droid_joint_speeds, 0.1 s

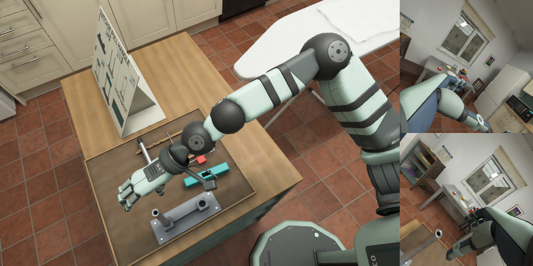R joints 134 40 47 96 18 -4 -56, 622 -136 256, 32 21 -92, 78 50 38, 70, tips 12 -2 104, 17 80 106, 3 81 105, -11 80 102. L joints 143 79 79 141 46 27 42, 465 188 422, 58 -82 -4, -82 -58 0, 81, tips 13 10 103, 18 -89 104, 3 -89 105, -11 -90 102. Torso joints 685. Base. Camera 463 -14 794, 7 -49 -87, -100 -6 -5

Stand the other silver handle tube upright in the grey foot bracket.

[-0.36, 0.32, -0.01, -0.29, -0.18, -0.15, -0.50, 0.33, 0.000, 0.000, 0.000, 0.000, -0.036, 0.005, 0.000, -0.031, 0.001, 0.000, -0.036, 0.000, 0.00, 0.03, 0.00, 0.02, -0.01, 0.00, -0.02, 0.00, 0.000, 0.000, 0.000, 0.000, 0.000, 0.000, 0.000, 0.000, 0.000, 0.000, 0.000, 0.000, 0.005, 0.000, 0.000, 0.00]
